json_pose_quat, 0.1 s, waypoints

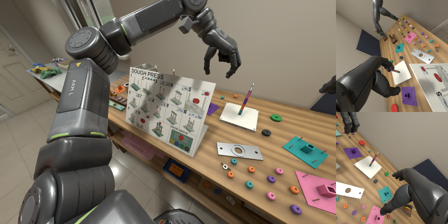R 518 -101 274, 0 0 -100, 96 26 0, 96, tips 15 -12 123, 21 106 124, 4 106 125, -13 107 122, -28 104 102. L 549 184 273, 15 3 -99, -22 98 0, 56, tips 15 -12 124, 24 -82 125, 7 -82 125, -10 -41 66, -21 -40 59. Base. Head 40 36. Camera 134 56 462, 52 52 -67, 64 -77 -10
{"right": {"position": [0.518, -0.101, 0.274], "rotation": [0.000, 0.607, 0.795, -0.001], "gripper": 0.096, "thumb": [0.015, -0.012, 0.123], "index": [0.021, 0.106, 0.124], "middle": [0.004, 0.106, 0.125], "ring": [-0.013, 0.107, 0.122], "little": [-0.028, 0.104, 0.102]}, "left": {"position": [0.549, 0.184, 0.273], "rotation": [0.074, -0.110, 0.991, 0.008], "gripper": 0.056, "thumb": [0.015, -0.012, 0.124], "index": [0.024, -0.082, 0.125], "middle": [0.007, -0.082, 0.125], "ring": [-0.010, -0.041, 0.066], "little": [-0.021, -0.040, 0.059]}, "base": [0.000, 0.000, 0.000], "head": [0.697, 0.630]}

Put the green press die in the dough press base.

{"right": {"position": [0.519, -0.101, 0.274], "rotation": [-0.001, 0.609, 0.793, -0.003]}, "left": {"position": [0.550, 0.184, 0.273], "rotation": [0.075, -0.109, 0.991, 0.007], "index": [0.024, -0.083, 0.126], "middle": [0.006, -0.082, 0.125], "ring": [-0.010, -0.041, 0.065]}, "base": [0.008, -0.056, 0.031], "head": [0.696, 0.629]}
